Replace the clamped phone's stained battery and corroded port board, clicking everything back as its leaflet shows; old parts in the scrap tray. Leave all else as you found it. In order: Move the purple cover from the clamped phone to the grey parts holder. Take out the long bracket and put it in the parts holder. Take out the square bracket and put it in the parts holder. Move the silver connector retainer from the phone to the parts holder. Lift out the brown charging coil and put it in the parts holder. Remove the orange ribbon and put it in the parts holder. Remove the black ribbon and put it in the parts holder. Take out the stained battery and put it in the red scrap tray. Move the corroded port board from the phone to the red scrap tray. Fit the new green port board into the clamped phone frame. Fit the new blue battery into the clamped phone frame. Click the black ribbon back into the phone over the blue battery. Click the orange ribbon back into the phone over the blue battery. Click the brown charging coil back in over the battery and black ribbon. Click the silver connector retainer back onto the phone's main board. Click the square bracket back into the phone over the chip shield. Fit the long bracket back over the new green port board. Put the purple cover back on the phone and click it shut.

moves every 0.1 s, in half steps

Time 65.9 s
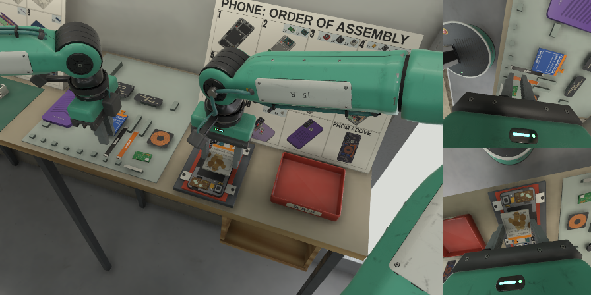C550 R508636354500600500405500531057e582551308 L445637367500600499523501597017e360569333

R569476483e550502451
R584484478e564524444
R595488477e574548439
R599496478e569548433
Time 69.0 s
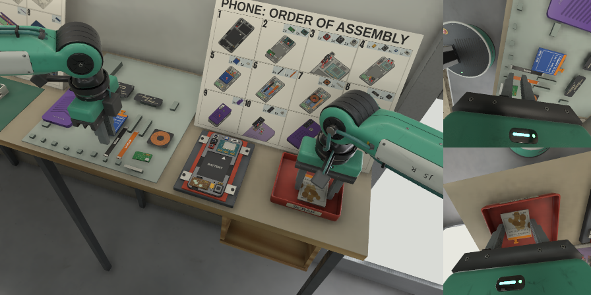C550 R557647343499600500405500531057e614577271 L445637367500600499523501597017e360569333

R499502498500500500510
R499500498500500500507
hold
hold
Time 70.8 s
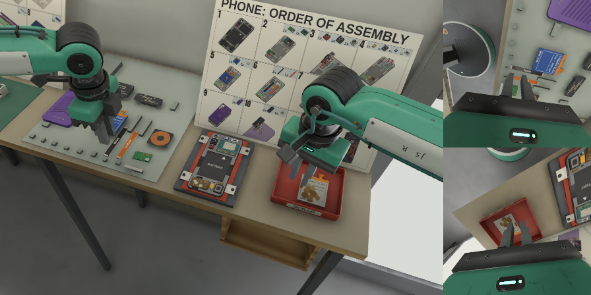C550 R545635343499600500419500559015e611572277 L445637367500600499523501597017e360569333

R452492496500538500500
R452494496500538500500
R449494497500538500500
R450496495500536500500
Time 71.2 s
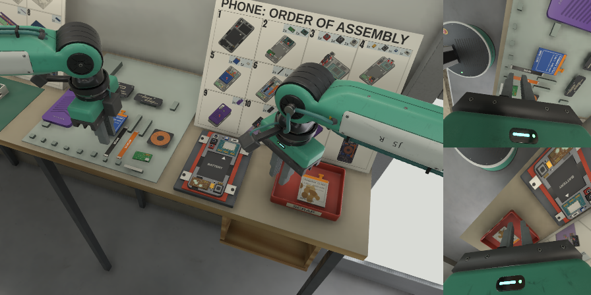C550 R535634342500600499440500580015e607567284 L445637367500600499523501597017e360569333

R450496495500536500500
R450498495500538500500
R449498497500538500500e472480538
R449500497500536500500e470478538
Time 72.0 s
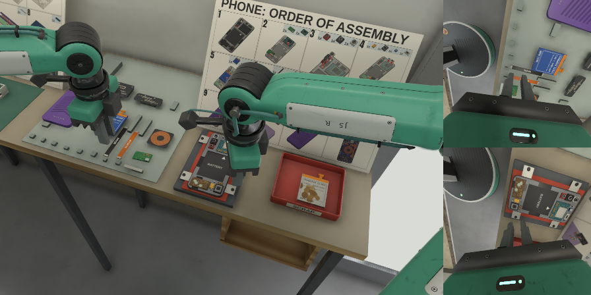C550 R514635341500600500492500600015e595559299 L445637367500600499523501597017e360569333

R450506495500538500500e461486538
R450506495499538502500e462486536
R453508496499536502500
R459508498500532500500
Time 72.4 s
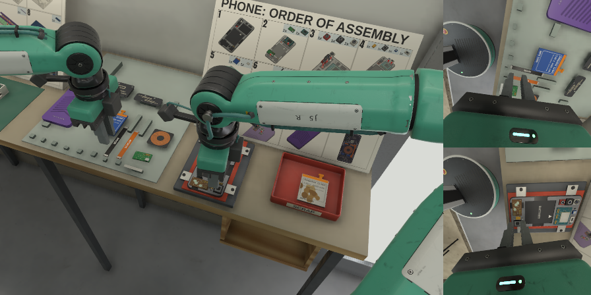C550 R503637341500600499520501598015e587556306 L445637367500600499523501597017e360569333

R466508497500526500500
R474508497502518501500
R482510497502510501500
R490508497
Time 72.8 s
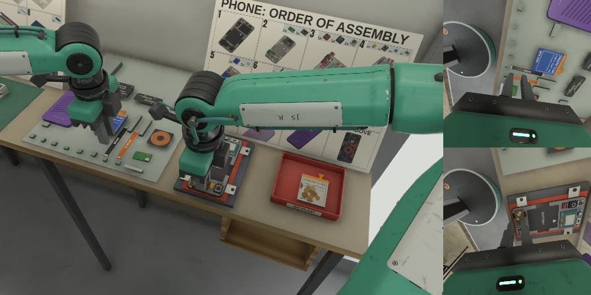C550 R498639341500600500531500595015e582555311 L445637367500600499523501597017e360569333

R497504497
hold
hold
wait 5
R501500498
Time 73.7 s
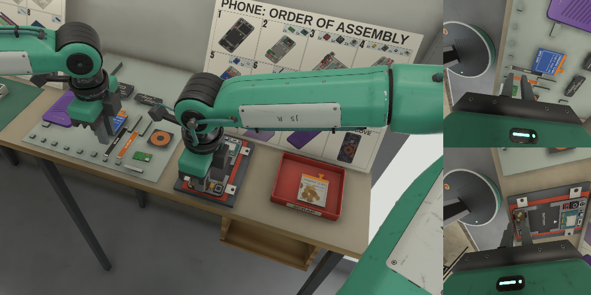C550 R498640341500600500531500595015e581555311 L445637367500600499523501597017e360569333

hold
hold
hold
R500506500
R501512502
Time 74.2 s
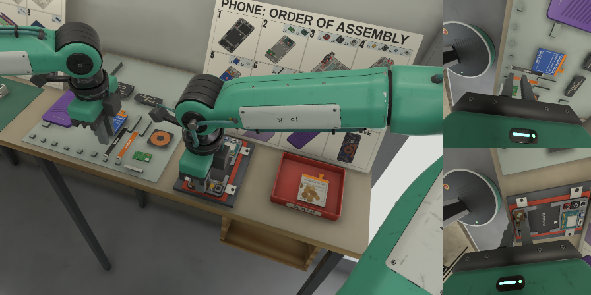C550 R499641341500600500531500595015e581556311 L445637367500600499523501597017e360569333

R499514502
R499510498
R499506498
R501502498
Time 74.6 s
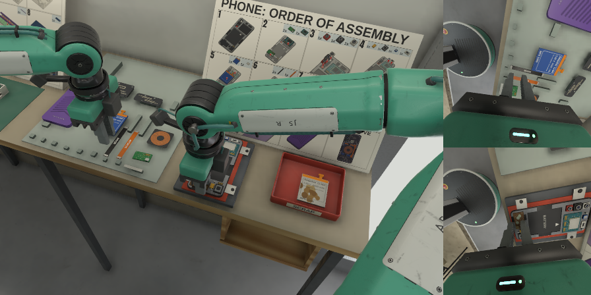C550 R499643341500600500531500595015e581557312 L445637367500600499523501597017e360569333

hold
R501500498500500500485
hold
hold
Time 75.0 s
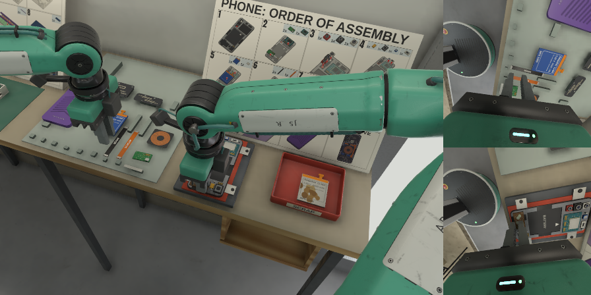C550 R499643341500600500531500595006e581557312 L445637367500600499523501597017e360569333

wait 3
R499496498
R499490498
R499482498
R501478498
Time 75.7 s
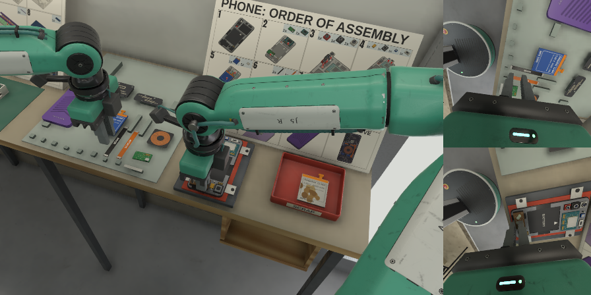C550 R499641341500600500531500595006e582556312 L445637367500600499523501597017e360569333

R509474498
R522470502e516488479
R543472503
R561476505
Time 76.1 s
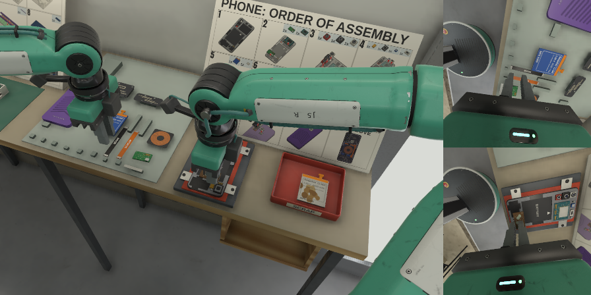C550 R505635342500600500531500595006e586554307 L445637367500600499523501597017e360569333

R577482507
R587488508
R589496509499500498500e551522447
R589500509e544522449
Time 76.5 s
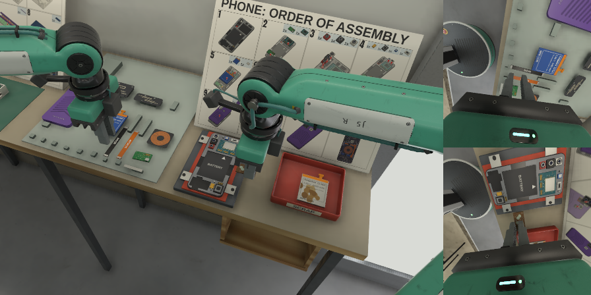C550 R524633344500600499531501595006e598559294 L445637367500600499523501597017e360569333

R587504508e545526447
R585510507500500500500e540532450
R573514506e529526460
R559516505
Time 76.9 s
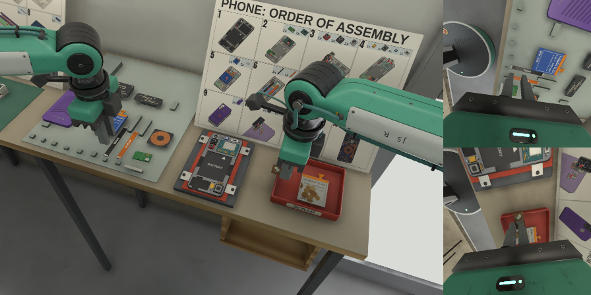C550 R542636346499600499531501595006e607565283 L445637367500600499523501597017e360569333

R536516503
R520514501
R509510498
hold
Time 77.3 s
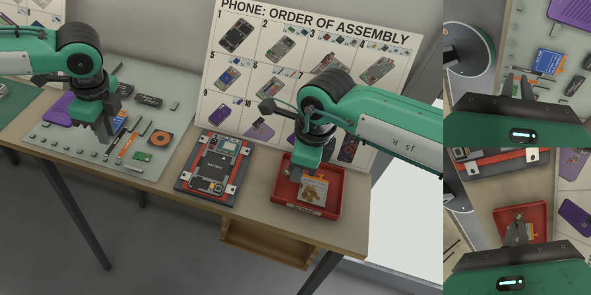C550 R546639346500600499531501595006e609568280 L445637367500600499523501597017e360569333

R499500498
hold
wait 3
R498506499
R498512499
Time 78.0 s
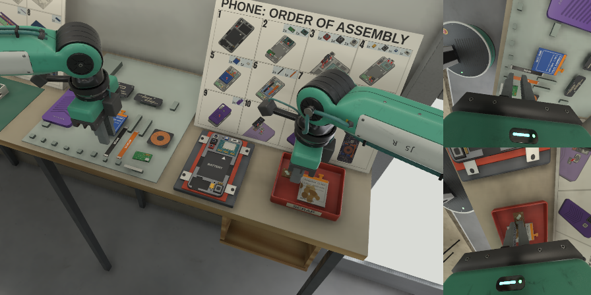C550 R546640346500600499531501595006e609569280 L445637367500600499523501597017e360569333

R498518499
R498518501
R498516501e499516510
R498512499e502520507
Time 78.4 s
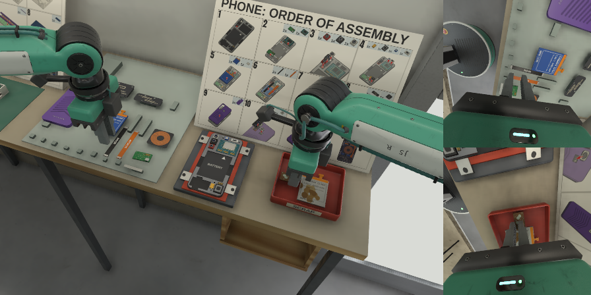C550 R546644347500600499531501595006e609571281 L445637367500600499523501597017e360569333

R501510498
R499506498
R499504498
R498502499500500500510
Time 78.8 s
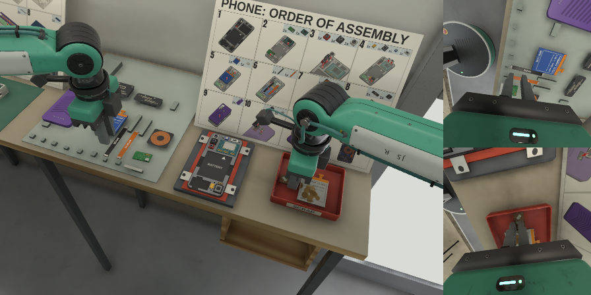C550 R546646347500600499531501595006e609573282 L445637367500600499523501597017e360569333

R498500499500500500507
hold
hold
hold
hold
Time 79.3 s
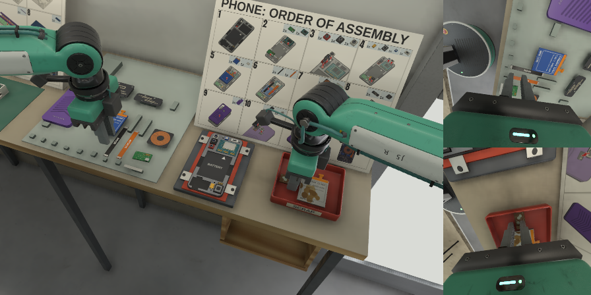C550 R546647347500600499531501595013e609573282 L445637367500600499523501597017e360569333

R499490498 L503490497
R499480498 L512482493
R499468498 L528486489
R499462498 L541498484
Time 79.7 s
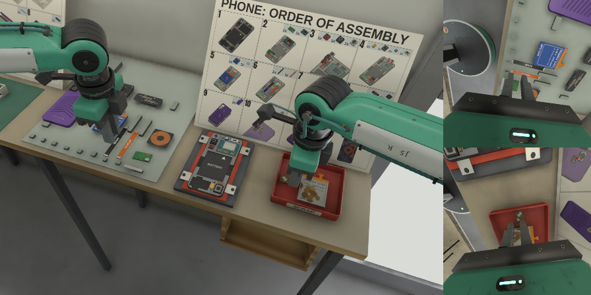C550 R546642347499600499531501595013e610572281 L450635366500600499523501597017e362568334

R500464494500496500500 L553514481
R503468490500490500500 L559524478e555508518
R505470481500482500500 L553528481e550508515
R509470473500474500500 L539528483
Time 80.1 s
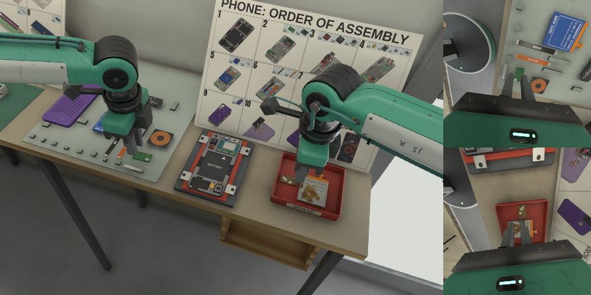C550 R547635344499600499521501598013e611571278 L462640362500600499523501597017e372569337

R511470466500470500500 L523524490
R514470460501468498500 L512518495
R515472458501466498500 L503510497
R515474456500466500500 L501504496
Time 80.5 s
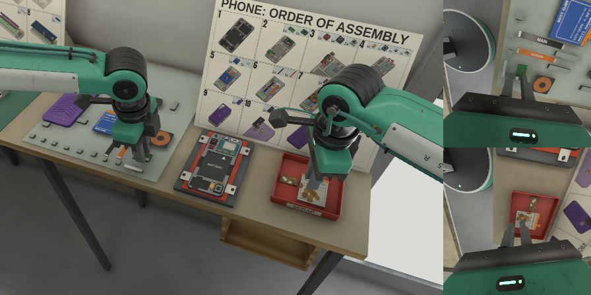C550 R551630336500600500496500600013e614574270 L464644361500600499523501597017e376571339

R517476457500466500500 L499500498
R517476457500466500500
R515480458500470500500
R514482462501474498500
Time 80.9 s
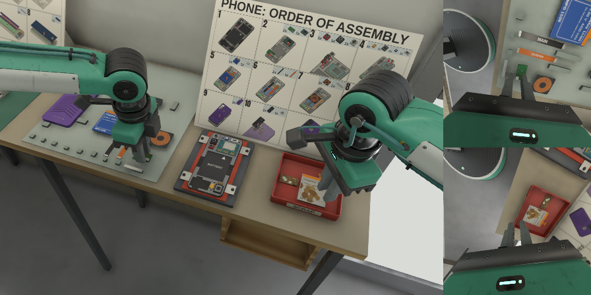C550 R555625327500600500472500596013e617578260 L464644361500600499523501597017e376572339

R512486470501478498500
R508490477498484499500
R505492483498490499500
R504492486
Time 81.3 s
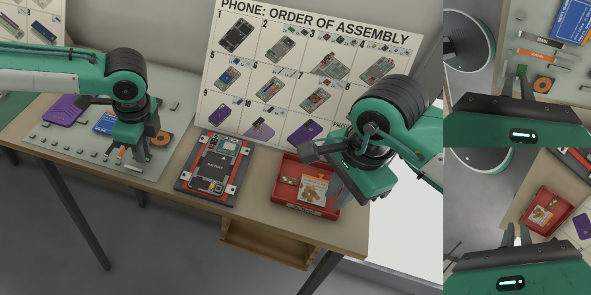C550 R557623323500600500462500592013e618581255 L464644361500600499523501597017e376572339

R500494492
hold
hold
L501506498
L502512499
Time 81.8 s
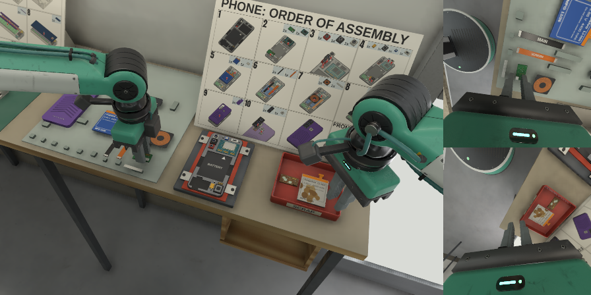C550 R557623322500600500462500593013e619582255 L465644361500600499523501597017e376572339

L501512498
L498510499
L498506499
L499502498
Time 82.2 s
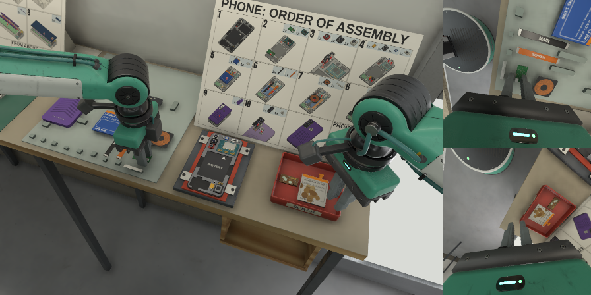C550 R557623322500600500462500593013e619582255 L465647361500600499523501597017e376573339

L499502498500500500483
hold
hold
hold
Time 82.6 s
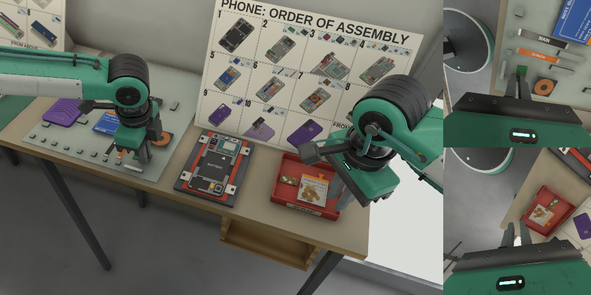C550 R557623322500600500462500593013e619582255 L465647361500600499523501597007e376573339

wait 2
L499494498
L499486496
L506474493
L513468489498500499500
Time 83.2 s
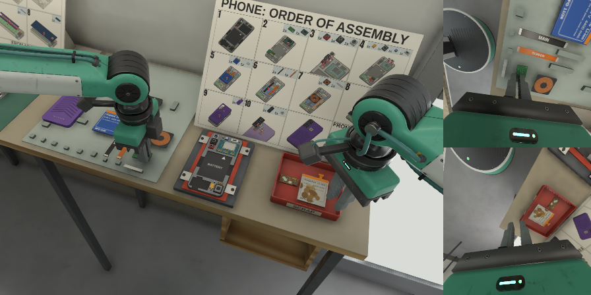C550 R557623323500600500462501593013e619582255 L466644361500600499523501597007e377572339

L533466477497502497500e529482501
L550466467495504497500
L564470459493504496500
L572480455491504494500
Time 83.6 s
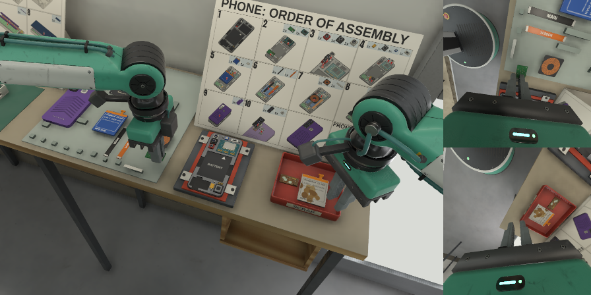C550 R557623322500600500462500593013e619582255 L476637355502600495525504597007e384569339

L575488451491504494500
L575492451491504494500e563506504
L565498455493504494500
L552506466495502497500
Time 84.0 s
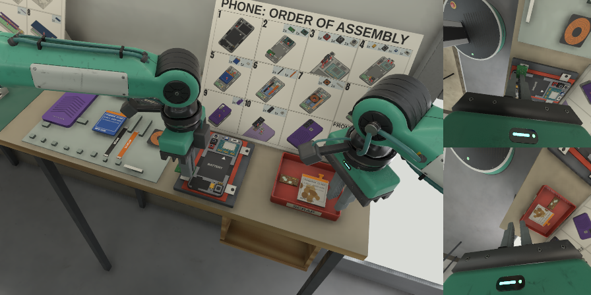C550 R557623322500600500462500593013e619581255 L492636345506599489528509596007e397571340

L535512476497502497500
L521512485499502498500
L508508492
L501504496
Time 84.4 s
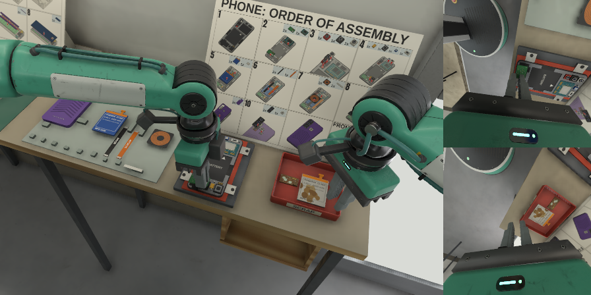C550 R557623322500600500462501593013e619581255 L498639341507599487529511595007e402573341

R499498498
hold
hold
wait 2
L498506499500502500500
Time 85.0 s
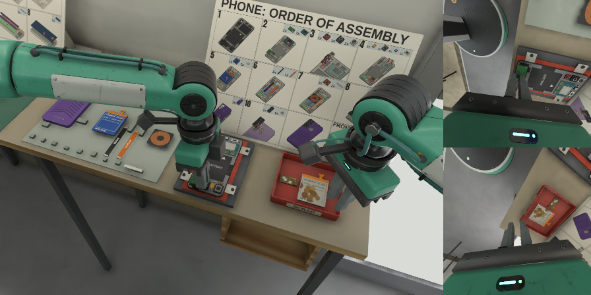C550 R557623322500600500462500593013e619582255 L498639341507599487529511595007e402573341

L500512500500504500500
L500512500500504500500
L500508500
L498504499
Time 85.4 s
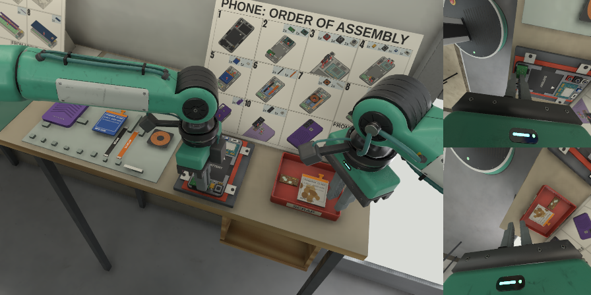C550 R557623322500600500462500593013e619582255 L498642342506599487531511594007e403575341

L496502499
hold
L498500501504500501500
L498502501508500502500
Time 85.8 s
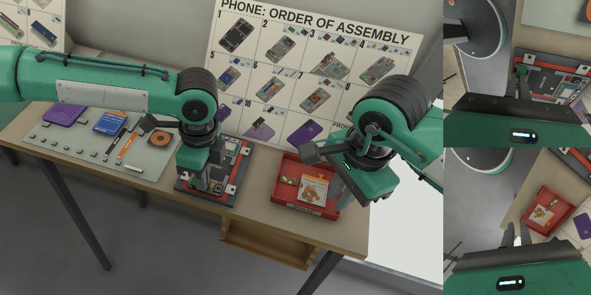C550 R557623322500600500462500593013e619582255 L498642342506599488531509595007e403575341

L496502499509500504500
L496502499511500505500
L498504499513500505500e518480494
L498504499511500507500
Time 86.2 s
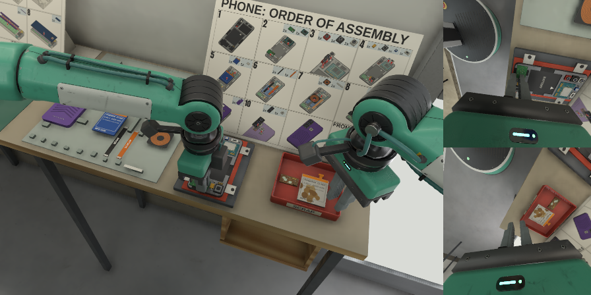C550 R557623322500600500462500593013e619582255 L498643342502600497531502595007e405572340

L499502498509500504500
hold
L499498498502500501510
L499496498499500502506
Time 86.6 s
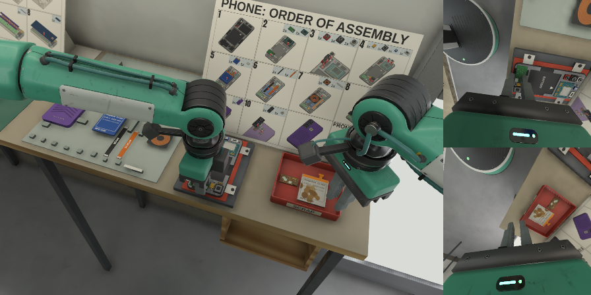C550 R557623323500600500462501593013e619582255 L498643342500600500531500595017e407570339

L499496498500500500500
hold
hold
hold
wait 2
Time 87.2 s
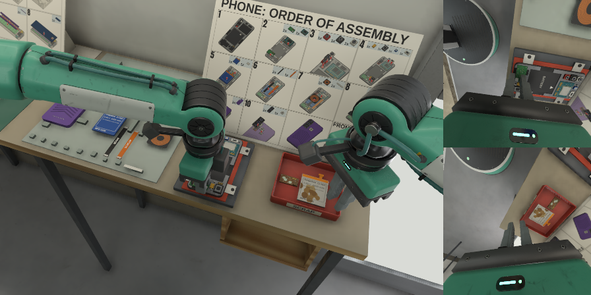C550 R557623322500600500462500593013e619582255 L498643342500600500531500595013e407570339

L499492498
L496484499
L491478504500496500500
L483476510500492500500
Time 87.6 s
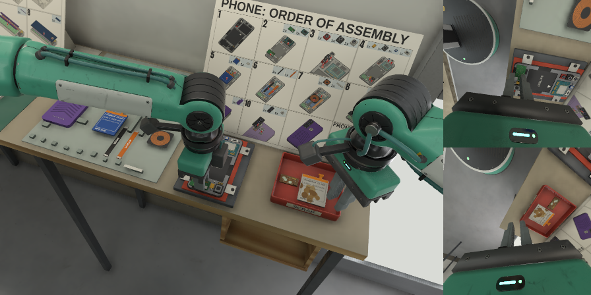C550 R557623322500600500462500593013e619582255 L497640343500600500529500596013e406569339

L475480516500484500500
L467484523500474500540
L460488527500468500540
L455488530500466500540e463488499
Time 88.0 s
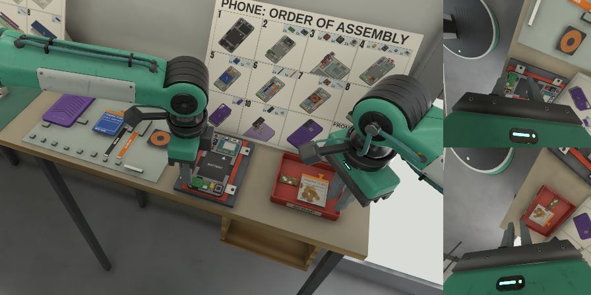C550 R557623322500600500462500593013e619582255 L490637348500600500510500600053e399567339

L455492532500466500526e466486497
L455494532500464500500
L455496532500464500500
L455496532500466500500
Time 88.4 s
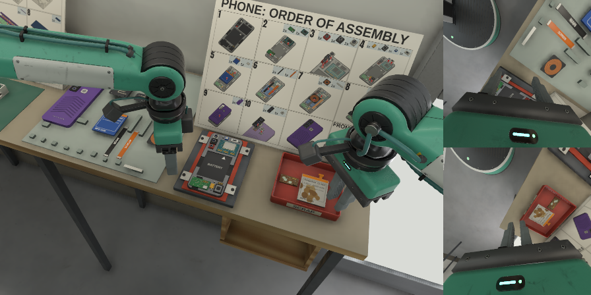C550 R557623322500600500462500593013e619582255 L480636356500600499483501599068e391564339

L455496532500466500500
L455498532500464500500
L455500532500464500500
L455500532502466501500e472494495
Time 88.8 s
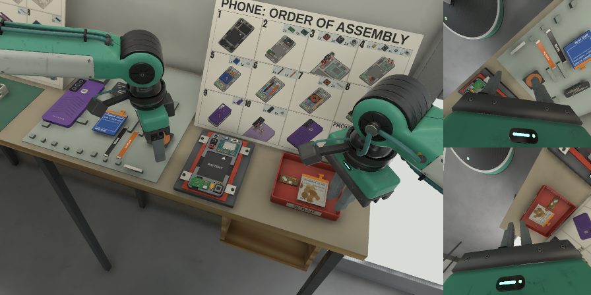C550 R557623322500600500462500593013e619582255 L470636363500600499457501590068e383565338

L455500532502466501500
L457500532500464500500
L455502532500464500500
L455502532500466500500
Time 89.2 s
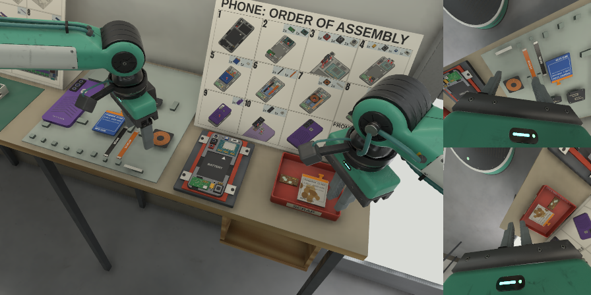C550 R557623322500600500462500593013e619582255 L461637371500600500435500576068e377564337

L455502532500464500500
L455504530500464500500e479498494
L455506532500466500500
L457504532500466500500
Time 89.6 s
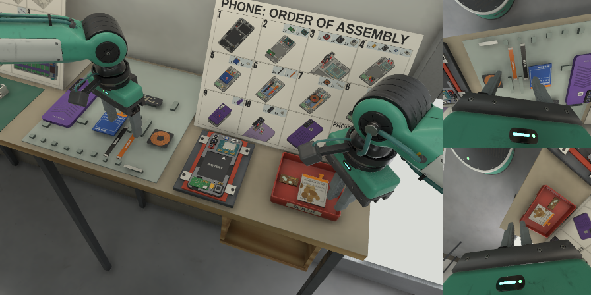C550 R557623322500600500462500593013e619582255 L452638378500600499417500556068e371564336

L455506532500464500500
L455508530502466501500
L462510527502470501500
L470510521500476500500
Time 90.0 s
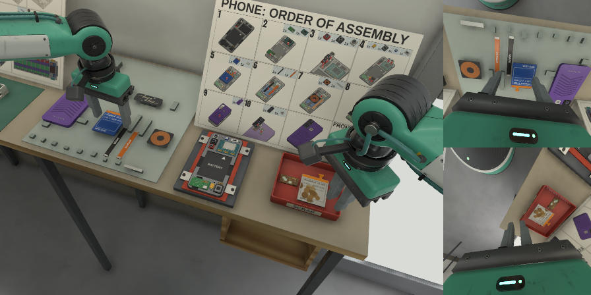C550 R557623322500600500462500593013e619582255 L443640384500600499406500534068e367566335

L478510515500484500500
L483510510500492500500
L488508505
hold
